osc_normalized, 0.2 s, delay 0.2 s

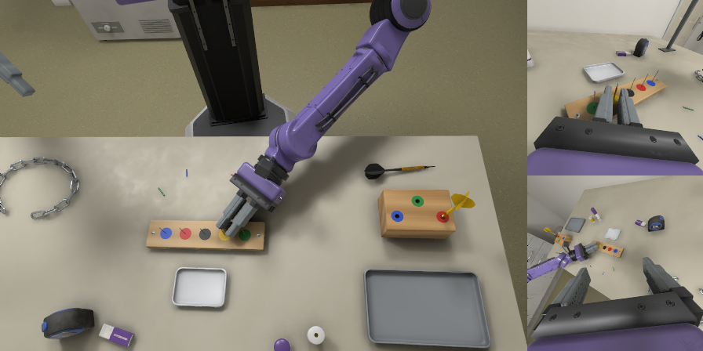R 439 -290 282, 59 50 -64, 42 -86 -29, 94. L 593 9 35, 65 -71 -27, -74 -67 0, 14. Camera 805 107 701, -42 -2 -91, 12 99 -8

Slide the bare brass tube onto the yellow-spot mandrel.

[0.000, 0.000, 0.000, 0.000, 0.000, 0.000, -1.00, -0.067, 0.070, 0.042, 0.000, 0.000, 0.000, 0.69]
